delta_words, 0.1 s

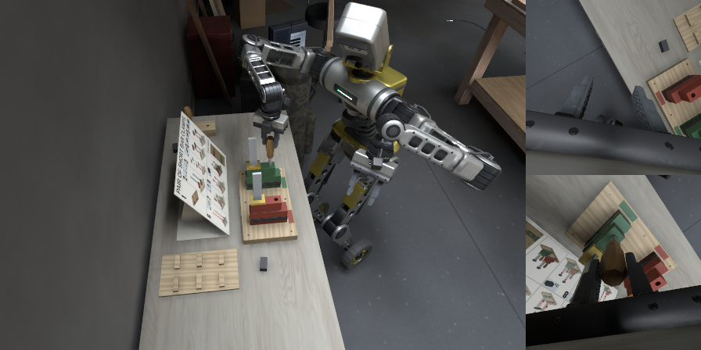R 21 848 938, 0 100 -1, 91 0 -41, 33. L 270 769 627, -24 91 -34, -81 0 59, 53. Base. Camera 1102, 0 74 68, 100 1 0

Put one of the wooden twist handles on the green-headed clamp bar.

R down 11 tipaway 0 close 33 B500500500
